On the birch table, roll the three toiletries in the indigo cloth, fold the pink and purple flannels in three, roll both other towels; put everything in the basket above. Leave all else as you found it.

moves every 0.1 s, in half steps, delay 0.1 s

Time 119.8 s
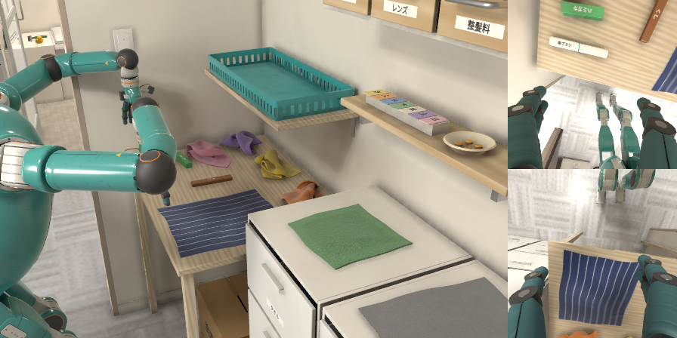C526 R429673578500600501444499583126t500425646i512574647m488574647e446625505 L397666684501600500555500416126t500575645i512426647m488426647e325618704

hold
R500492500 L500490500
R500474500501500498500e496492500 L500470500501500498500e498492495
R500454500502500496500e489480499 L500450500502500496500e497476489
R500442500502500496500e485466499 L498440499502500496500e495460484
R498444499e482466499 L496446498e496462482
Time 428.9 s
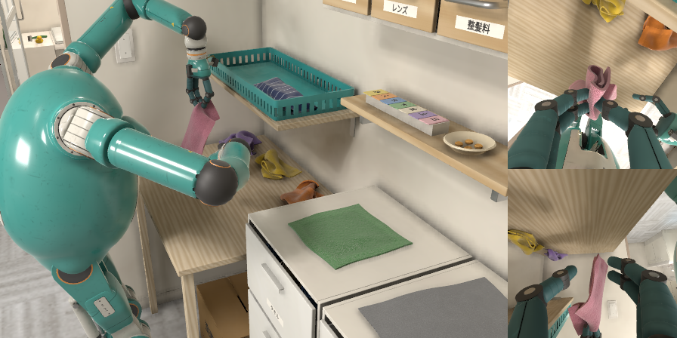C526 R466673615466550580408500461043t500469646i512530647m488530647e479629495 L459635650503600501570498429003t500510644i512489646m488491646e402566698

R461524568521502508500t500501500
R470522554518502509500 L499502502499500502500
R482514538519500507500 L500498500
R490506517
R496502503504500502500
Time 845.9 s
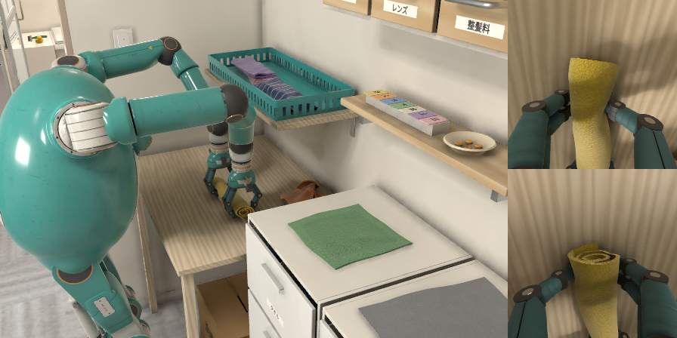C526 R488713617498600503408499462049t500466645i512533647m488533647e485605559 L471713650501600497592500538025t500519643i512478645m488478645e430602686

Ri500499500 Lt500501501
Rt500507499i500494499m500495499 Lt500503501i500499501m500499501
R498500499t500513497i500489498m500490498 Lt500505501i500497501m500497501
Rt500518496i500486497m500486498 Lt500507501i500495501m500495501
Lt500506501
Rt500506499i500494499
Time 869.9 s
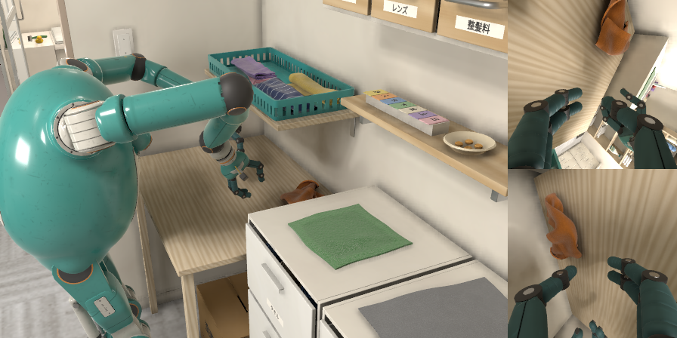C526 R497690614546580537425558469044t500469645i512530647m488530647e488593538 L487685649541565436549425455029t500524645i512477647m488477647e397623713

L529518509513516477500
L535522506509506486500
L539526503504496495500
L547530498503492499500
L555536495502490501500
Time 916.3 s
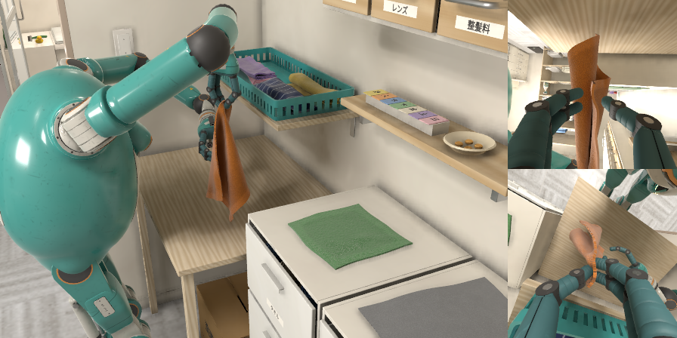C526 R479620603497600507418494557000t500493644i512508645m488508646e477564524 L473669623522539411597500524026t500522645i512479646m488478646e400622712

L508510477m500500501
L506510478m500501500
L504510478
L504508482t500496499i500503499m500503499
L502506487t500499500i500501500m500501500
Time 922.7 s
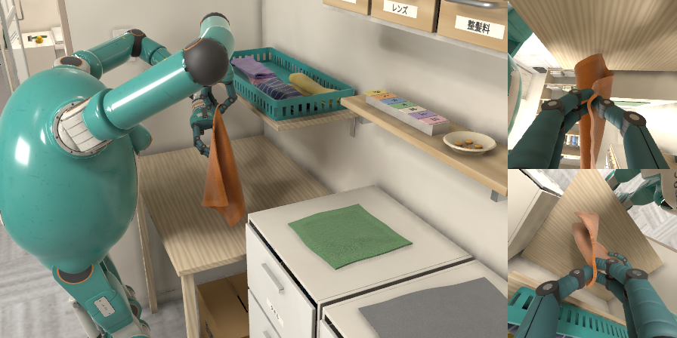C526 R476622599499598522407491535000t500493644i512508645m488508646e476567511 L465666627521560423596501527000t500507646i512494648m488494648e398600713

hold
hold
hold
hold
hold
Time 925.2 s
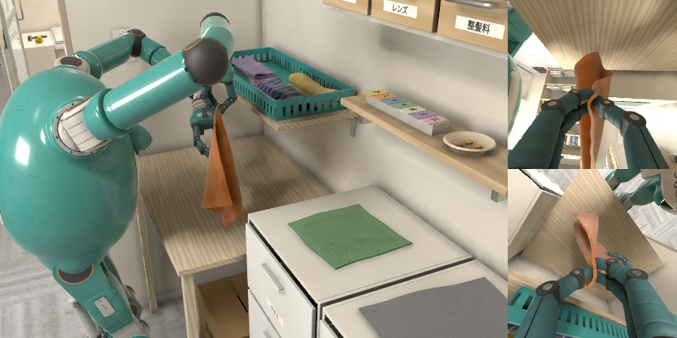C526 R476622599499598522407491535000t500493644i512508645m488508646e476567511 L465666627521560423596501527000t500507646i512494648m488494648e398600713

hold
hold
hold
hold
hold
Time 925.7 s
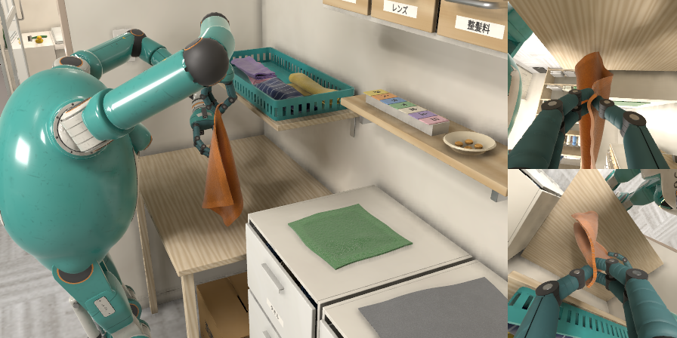C526 R476622599499598522407491535000t500493644i512508645m488508646e476567511 L465666627521560423596501527000t500507646i512494648m488494648e398600713

hold
hold
hold
hold
hold
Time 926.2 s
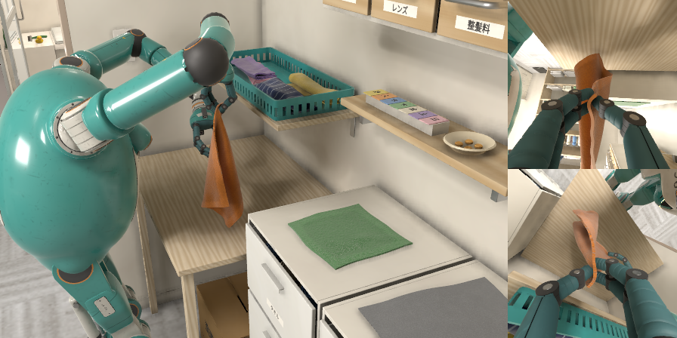C526 R476622599499598522407491535000t500493644i512508645m488508646e476567511 L465666627521560423596501527000t500507646i512494648m488494648e398600713

R498502499507494499500 L496496503507498503500
R495504496512486499500 L490492506513498506500
R493506492512484497500 L485486513514498507500
R491508491512484497500 L478484518514498507500
R488510492513486500500 L475478524517498506500
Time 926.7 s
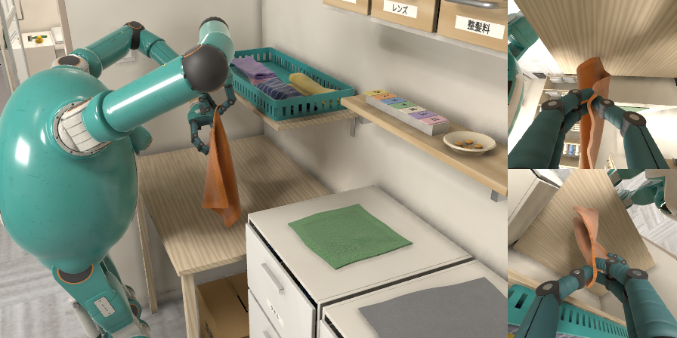C526 R474623598498595531403490523000t500493644i512508645m488508646e476570505 L462664630519569430596503529000t500507646i512494648m488494648e397591712

R486512491513486500500 L473476525517500506500
R487512490512484497500m500490495 L474476523514500507500
R489512490512484499500e491510472 L475478519514498507500
R487512494512484499500 L478478518514498507500
R489512495512486499500 L479478517514500507500
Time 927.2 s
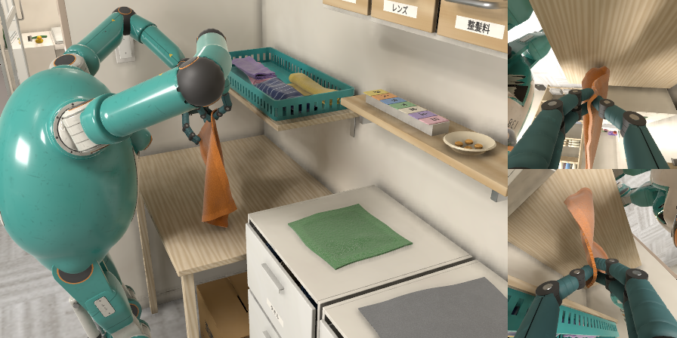C526 R471626596494591540401490509000t500493644i512508645m488508646e475574498 L456658636516578440595504531000t500507646i512494648m488494648e392581711

R489514495513486500500 L482478516516498508500
R488514497514484498500 L482476514516498508500
R488514497512484497500 L481476513514500507500
R487514498512486499500 L481476513514500507500
R489514499512486499500 L481478513514498507500
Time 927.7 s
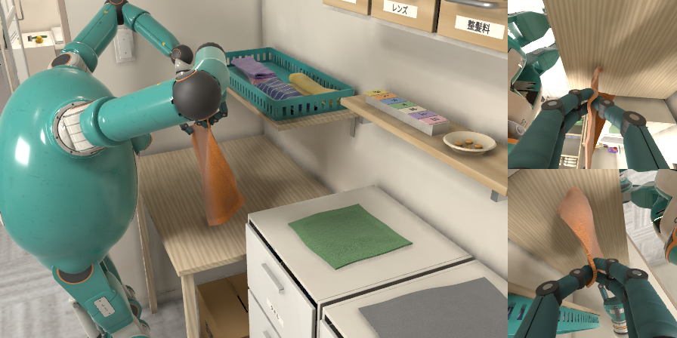C526 R468630596489585551401491492000t500494644i512508645m488508646e473579491 L450651641511588453594506533000t500507646i512494648m488494648e387571708

R489514499512484499500 L483478512514498507500
R489514499512486499500 L484478510514498507500
R487514500512488499500 L483478508513498506500
R486514502510488498500 L483476508511500505500
R486516502510488498500 L482474509511500505500
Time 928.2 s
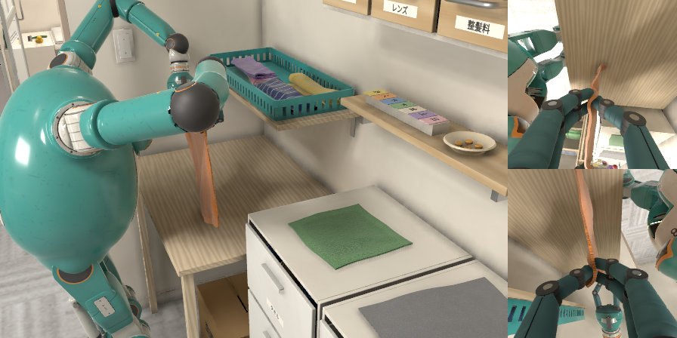C526 R464634596483580558402494479000t500494644i512508645m488508646e472583487 L445645644507593465593506535000t500507646i512494648m488494648e384565706

R486516502510488498500 L483474508513500506500
R488514503512488499500 L484478506513498506500e492472485
R489514504511488501500 L487480505513498506500e495476487
R489512504509488500500 L489482504511498505500e500482487
R494510504510488498500 L494488504511500505500
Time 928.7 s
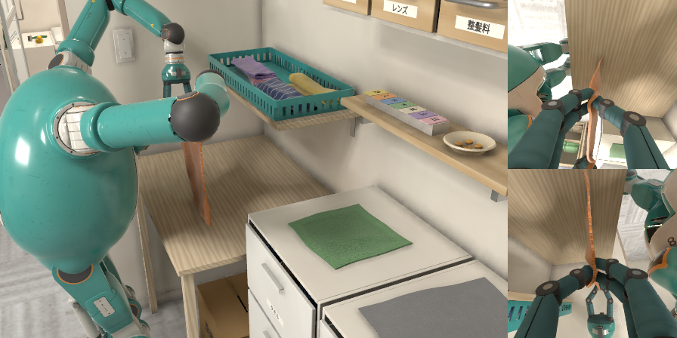C526 R460638597476574563406498467000t500494644i512508645m488508646e473588486 L440639646502597476592507537000t500507646i512494648m488494648e382559703

R496504503510490498500 L496488503512500503500
R498504499504494500500 L497498501
hold
hold
hold
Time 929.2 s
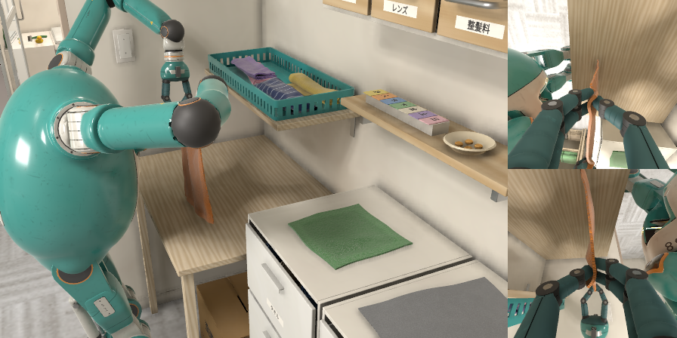C526 R460638597474572565407500462000t500494644i512508645m488508646e472589485 L440638646501598481592507538000t500507646i512494648m488494648e383557701

hold
hold
hold
hold
hold
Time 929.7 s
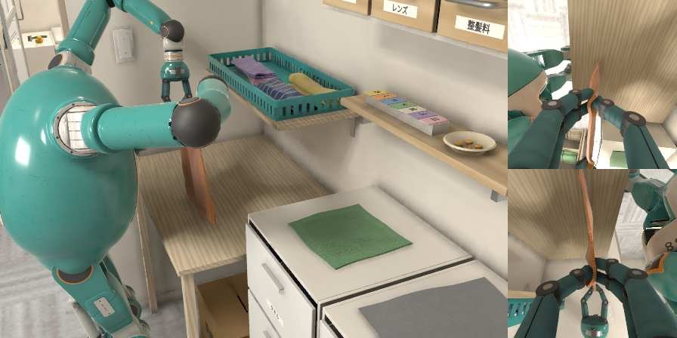C526 R460638597474572565407500462000t500494644i512508645m488508646e472589485 L440638646501598481592507538000t500507646i512494648m488494648e383557701

hold
hold
hold
hold
hold
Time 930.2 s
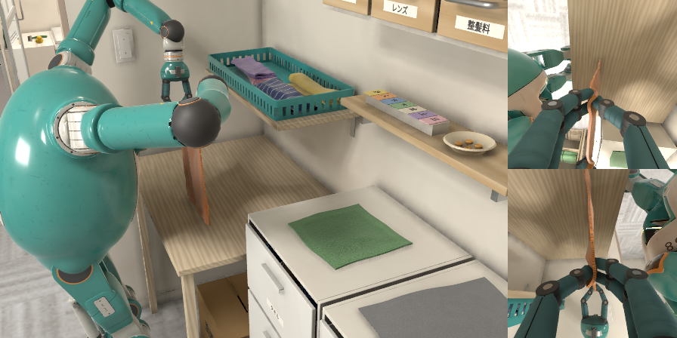C526 R460638597474572565407500462000t500494644i512508645m488508646e472589485 L440638646501598481592507538000t500507646i512494648m488494648e383557701

hold
hold
hold
hold
hold
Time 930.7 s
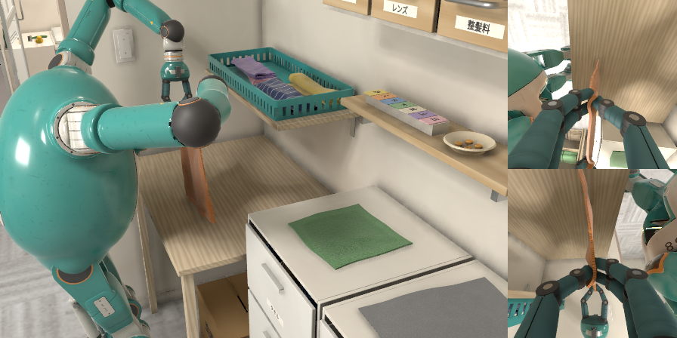C526 R460638597474572565407500462000t500494644i512508645m488508646e472589485 L440638646501598481592507538000t500507646i512494648m488494648e383557701

hold
hold
hold
hold
hold
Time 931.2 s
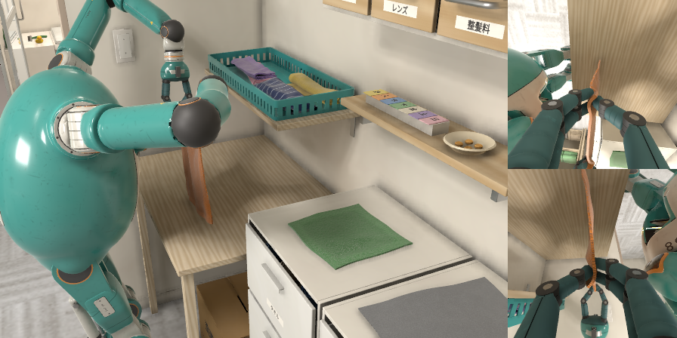C526 R460638597474572565407500462000t500494644i512508645m488508646e472589485 L440638646501598481592507538000t500507646i512494648m488494648e383557701

hold
hold
hold
hold
hold
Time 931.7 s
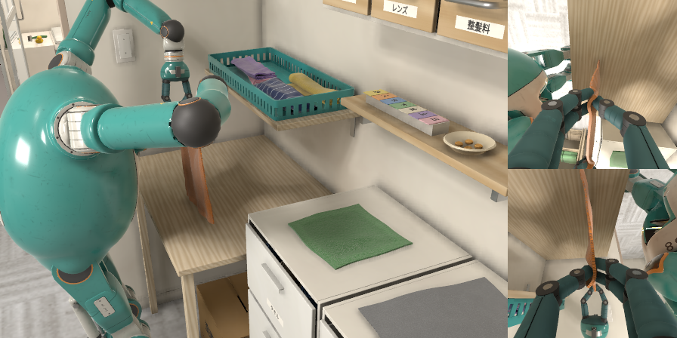C526 R460638597474572565407500462000t500494644i512508645m488508646e472589485 L440638646501598481592507538000t500507646i512494648m488494648e383557701

hold
hold
hold
R498500499498500504500 L498500499500500504500
R496500498498500510500 L496500498498500510500
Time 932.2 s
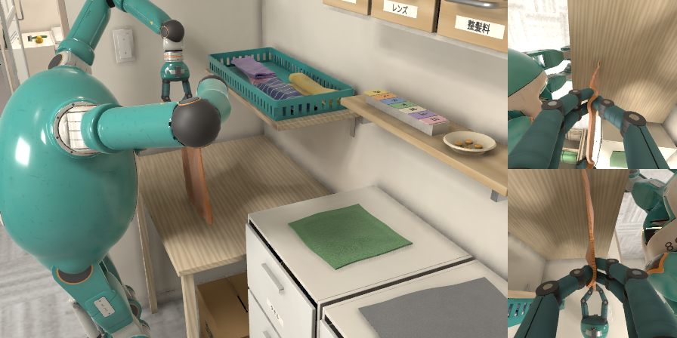C526 R460638597473572564407499462000t500494644i512508645m488508646e473590485 L440638646499598481592508538000t500507646i512494648m488494648e384557701

R493500497497500512500e501498507 L493500497496500509500
R490500498495500511500 L489500495496500509500
R486498496495500511500 L486498496496500509500
R484500492496500514500 L485500495496500509500
R482498491497498512500 L482498491496500509500
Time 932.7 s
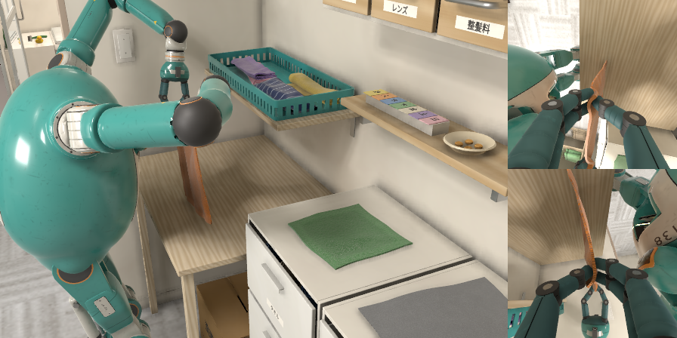C526 R456638596465571561408487463000t500494644i512507645m488508646e473590485 L436638645491597477591518537000t500507646i512494648m488494648e385558701

R482498491495498511500 L480498491497500512500
R479500492495500511500 L481500493498500510500
R479500492494500513500 L481500493496500509500
R482500491494500513500 L481500493496500509500
R486500493497500512500 L484500492496500509500
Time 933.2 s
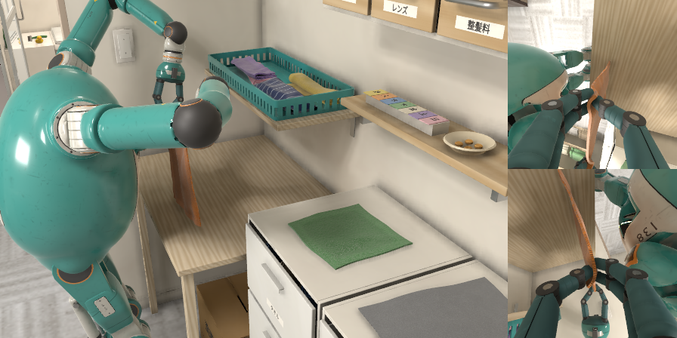C526 R451638593457569557411475463000t500494644i512507645m488508646e473590485 L431638643482595474589527537000t500507646i512494648m488494648e385559701

R487500494497500512500 L486500493496500509500
R487498494495500511500 L489498495496500509500
R490500498495500511500 L493500497495500511500
R494500499497500512500 L495500497496500509500
L498500499497500505500
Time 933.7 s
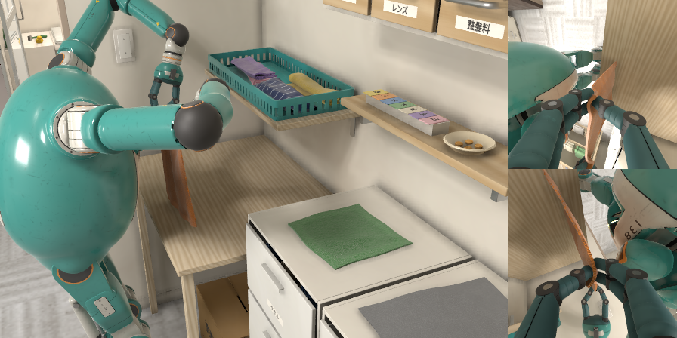C526 R448638592450567555413465465000t500494643i512507645m488508646e473591485 L428638641474592470586536536000t500507646i512494648m488494648e386560702

R500500500m500489495 L500500500
R500502500 L500502500
R500504500 L500504500
R502506501 L502506501501500498500
R504510502500500496500 L504510502502500496500
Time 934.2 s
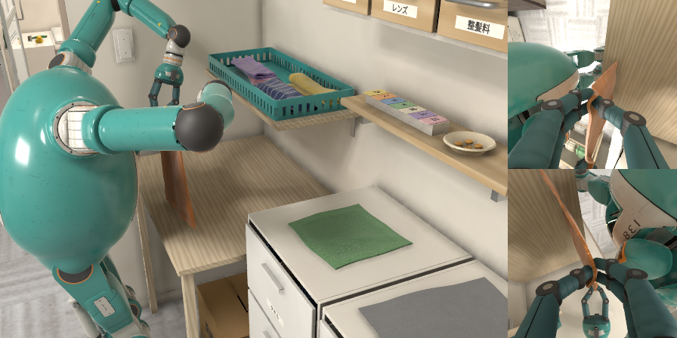C526 R448639592449566555414463464000t500494643i512507645m488508646e474592486 L428638641473591470586537535000t500507646i512494648m488494648e387560702

R505514503e502496501 L505514503503500495500
R507516503502500496500 L507516503503500495500
R512520503503500493500 L511520505503500495500
R515524505504500491500 L516522508504500491500
R521526508505500489500 L520526509505500489500
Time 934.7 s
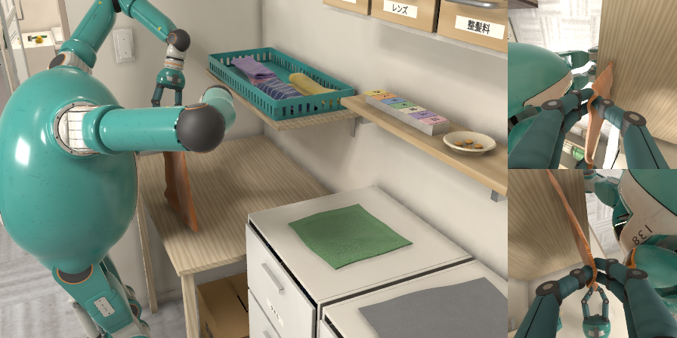C526 R451644593453568556412469464000t500494644i512507645m488508646e475593486 L431643643478594472588531536000t500507646i512494648m488494648e389561702

R528526511503500488500 L526528510505500489500
R533526514503500488500 L532526513505500489500e513500495
R539524516504500486500 L537524515504500486500e512498493
R541524515502500486500 L541524517504500486500e516504494
R543524516502500486500 L542524518506500487500
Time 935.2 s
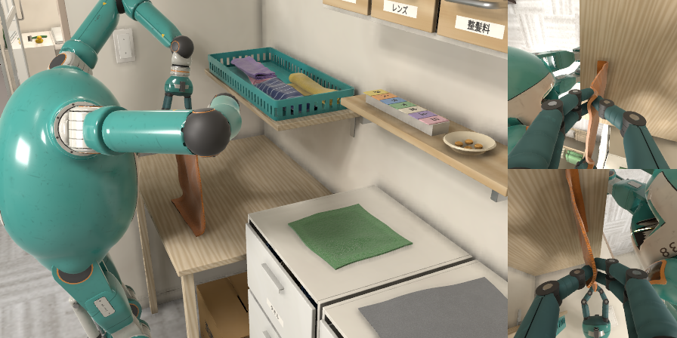C526 R459650597460571559409480463000t500494644i512507645m488508646e477596488 L439650646488596476591520537000t500507646i512494648m488494648e392562701

R542528518502500487500 L542528518505498489500
R539528516503500488500e510508516 L539528516505498489500
R537530515502500490500e510508516 L537530515505500489500
R537532515502500490500 L535532514503500488500
R535534514502500490500 L535536514503500488500
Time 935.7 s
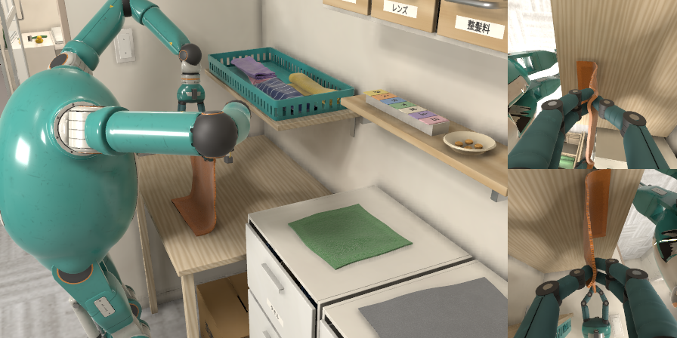C526 R470658602468573560408491462000t500494644i512507645m488508646e480599493 L450658651498598481592509538000t500507646i512494648m488494648e397564700

R536534513503502488500 L534536516505500489500
R536538513502502487500 L535536514505500489500
R535540514502500487500 L535538514505500489500
R537540515502500487500 L537540515505500489500
R537542515502500487500e510514520 L535542514503500488500
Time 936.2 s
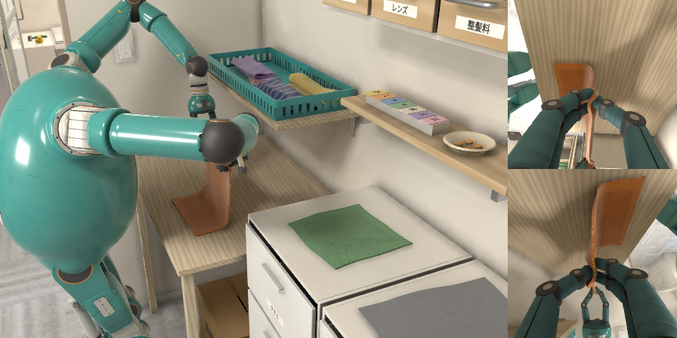C526 R481669606476575562407502462000t500494644i512507645m488508646e483605498 L461668655508598485592498538000t500507646i512494647m488494648e404569699

R537542515502500487500 L535544514503500488500i500515493
R535542514502500486500 L534544516505500489500
R534546512502502487500 L535546514506498487500
R533546514500502487500 L533546514506498487500
R533546514500502487500 L531546515505500489500e520536500
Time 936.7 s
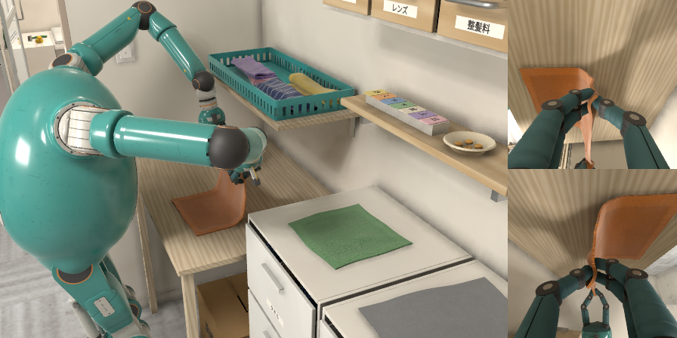C526 R492682611486576563408514463000t500494644i512507645m488507646e486612505 L472682659520598490591486538000t500507646i512494647m488495647e413576696

R533546514500502487500 L531546515503500488500e518542504
R532546513500500487500 L531546515503500488500e517544506
R532546513500500487500 L532548513506500487500e518546504
R533544514500502487500 L533544514506500487500
R532542513500502487500 L532542513505500489500
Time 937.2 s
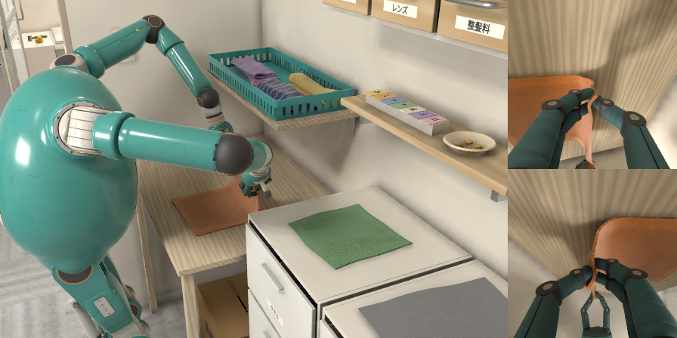C526 R500694614495577563410525463000t500494644i512507645m488507646e487617510 L480694663529595493590475537000t500507646i512494647m488495647e417586697

R530542512498502486500e504514529 L529544514505500489500
R530538512498504486500e506510529 L529538514503500488500
R530530512497504488500e504508529 L527532513502500490500
R523526508496502489500 L523526511504500491500
R515510505497502492500 L515510505
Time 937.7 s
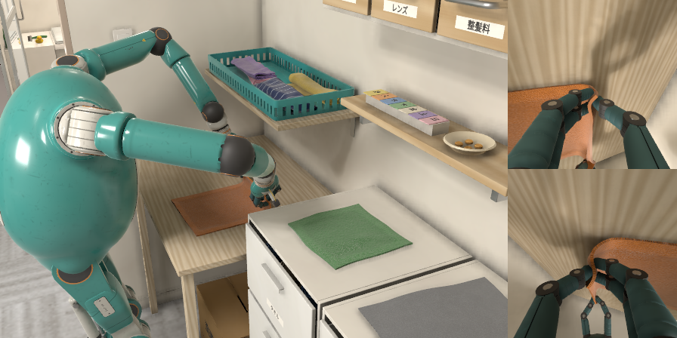C526 R509704618507578562413535465000t500493644i512507645m488507645e488622518 L489705667539592497587465535000t500507646i512494647m488495647e422597695

R504506500 L504506502
hold
hold
R496500498500500496500 L494500499502500496500
R491500496500502491500 L490500498503498493500
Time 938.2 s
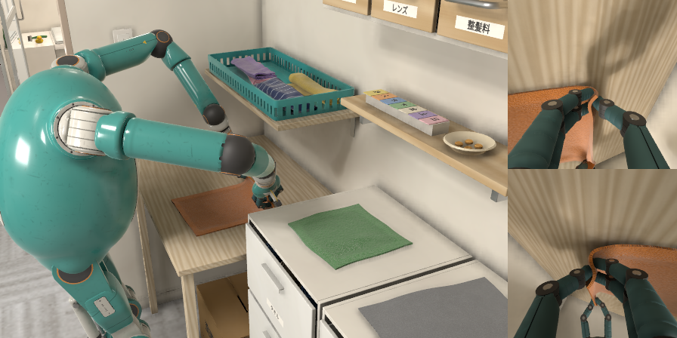C526 R509705618509579561414537465000t500493644i512507645m488507645e488622519 L489705667540592498586463535000t500507646i512494647m488495647e422598696

R486498493498502490500 L486498496503498493500
R484500492498502490500 L483498494502500492500
R483502494501502489500 L481502493504500491500
R479506492501502489500e492520483 L481506493504500491500e486518516
R479508492500502491500 L482508491504500491500e487518514
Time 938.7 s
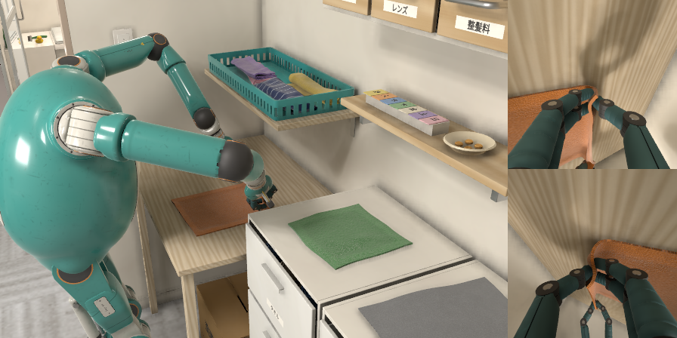C526 R505706616518578560417545466000t500493644i512507645m488507645e487625515 L485706665547588501583455534000t500507646i512494647m488495647e417602700

R481508493500502491500 L481508493504500491500e487522514
R481512493498502490500 L481510493503500495500
R486510493497504492500 L486508493503500495500
R487508494496504494500 L487508494
R488506497496502494500i500490496m500490496 L488508497504498497500m500515493
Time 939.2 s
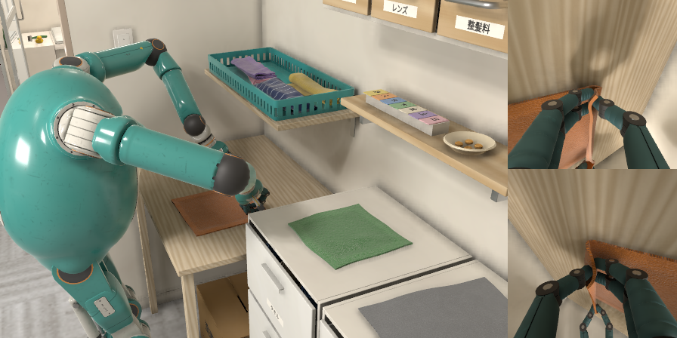C526 R500708614526577558420551468000t500493644i512507645m488507645e485632512 L480708663552585503580450533000t500507646i512494647m488495647e415607703

R492502498495502496500t500508496i500493497m500493497 L492504498t500487493i500511495m500510495
R494500499495504497500t500499500i500499500m500500499 L493504497t500495497i500503497m500503497
R496500498495504497500t500494501i500504501m500504501 L496502498502500501500t500505499i500494499m500494499
R498502499496502500500t500491502i500507501m500507501 L496502498t500502499i500497499m500497499
R498500499496502500500t500491502i500508501m500508501 L496500498t500509500i500492500m500491500
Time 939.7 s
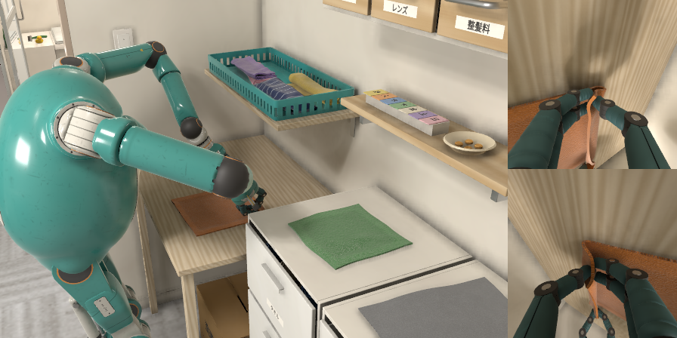C526 R499709614529579554421551468004t500489645i512510646m488510646e485633513 L479709662553585506579449533001t500509645i512491646m488491646e415609703

R497498501496504498500t500494501 L497500496499500502500t500506500i500495500m500495500
R496500500495504497500t500496500 L497502496t500507500i500493500m500493500
R496500500494502499500t500497500i500504500m500504500 L497500496501498503500i500496500
R496500500490504502500t500497500 L496500494502498505500t500505500i500495500m500495500
R495500502488506503500t500496500i500504500m500504500 L499498493501498507500t500504500i500496500m500496500
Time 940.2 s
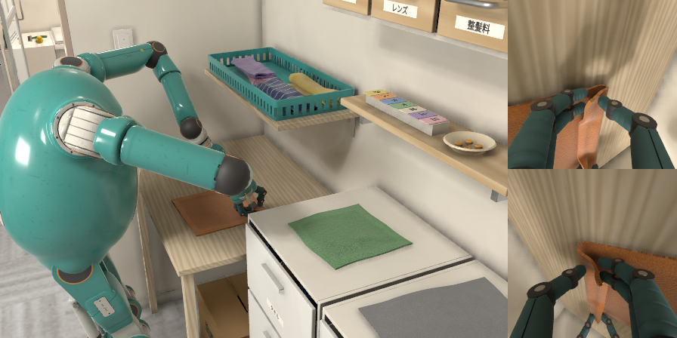C526 R498709614531582548420550467019t500481646i512518647m488518646e486632516 L478709661550586507580451533017t500517645i512484646m488484646e416608702

R496498505488506503500t500496500i500504500m500504500 L501498489500498509500t500506500i500494500m500495500
R493498506486506502500i500504500 L502498486500498509500m500496500
R493498506486506502500t500495500i500505500m500505500 L503498484500498509500t500505500i500494500m500494500e522486477
R495498506486506502500 L504498482500498509500t500504500e523486475
R498498508487506500500t500496500i500504500m500504500 L507500481502498505500t500504500i500496500m500495500e522492477
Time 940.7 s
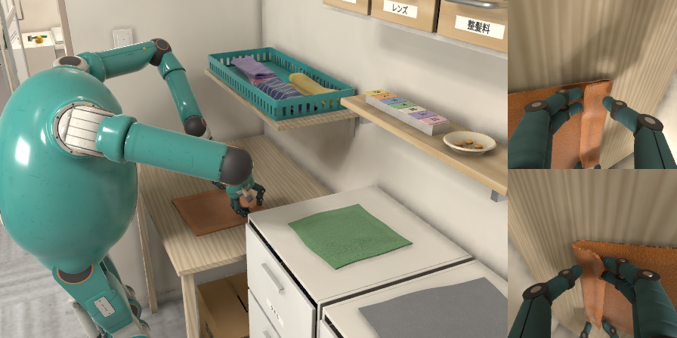C526 R496708615532588535417544466031t500475646i512523647m488523647e487630525 L478708657543590508583457535031t500525645i512476646m488477646e421605697

R498502508487506498500t500497500i500503500m500503500 L509502480503498504500t500504500i500496500m500496500e521500479
R498502508488506497500t500497500i500504500m500504500 L510500478504498502500
R498500510489506495500t500497500i500504500 L510498478504498502500t500504500i500496500m500496500
R498500508487506494500t500497500m500503500 L509500482505498503500
R502498505489506495500m500502500 L507500486
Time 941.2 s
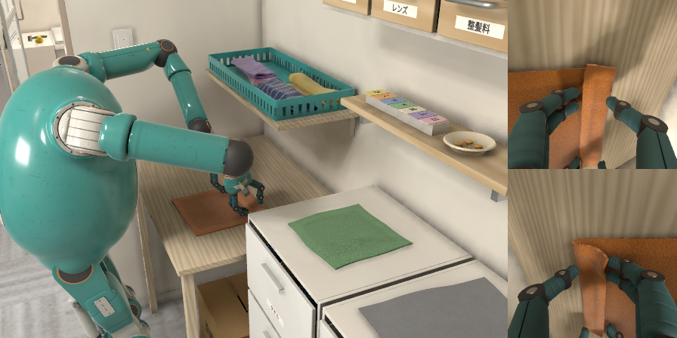C526 R496709617537590523416543466040t500471646i512528647m488528647e487630534 L481709652541591512584458535041t500530645i512471647m488471647e426605691

R500498504494504499500
L501500498
R500500500
hold
Rt500497500i500503500m500503500 Lt500502500i500498500m500498500
R500500500499500502500 L502500501500500504500
